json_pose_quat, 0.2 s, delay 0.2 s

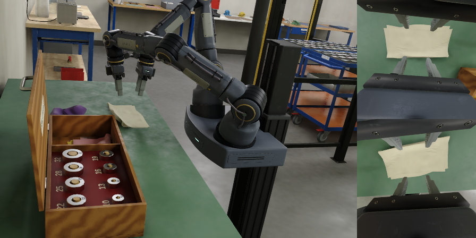R 367 -212 118, 13 0 -99, 1 -100 0, 48. L 456 -212 118, -16 0 -99, 0 100 0, 51. Base. Camera 713 1295 616, -32 -88 -37, -95 29 12
{"right": {"position": [0.367, -0.212, 0.118], "rotation": [0.002, -0.998, -0.003, -0.067], "gripper": 0.048}, "left": {"position": [0.456, -0.212, 0.118], "rotation": [0.082, 0.002, -0.997, 0.000], "gripper": 0.051}, "base": [0.000, 0.000, 0.000]}

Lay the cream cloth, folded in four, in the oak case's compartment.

{"right": {"position": [0.373, -0.216, 0.073], "rotation": [0.000, -0.997, -0.036, -0.066], "gripper": 0.055}, "left": {"position": [0.464, -0.210, 0.073], "rotation": [0.082, 0.035, -0.996, 0.005], "gripper": 0.055}}
